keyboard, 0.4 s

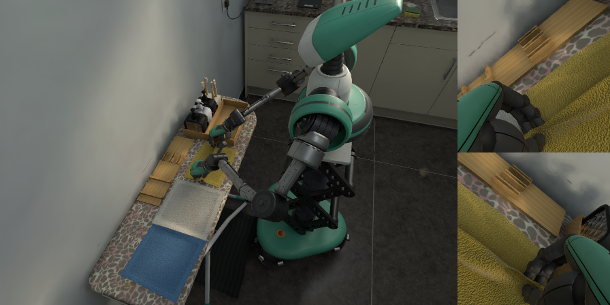R -110 1116 994, -2 100 -5, -96 -1 26, 1, tips 17 43 122, 23 59 125, 6 59 125, -10 43 56, -22 42 51. L -176 1118 807, 1 100 4, 93 0 -37, 3, tips 16 -41 123, 24 -59 124, 6 -60 124, -10 -43 56, -22 -42 51. Base. Camera 1903, -4 76 65, 100 5 0

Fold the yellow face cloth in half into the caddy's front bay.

R> r37 x1 L> d1 r37 x3
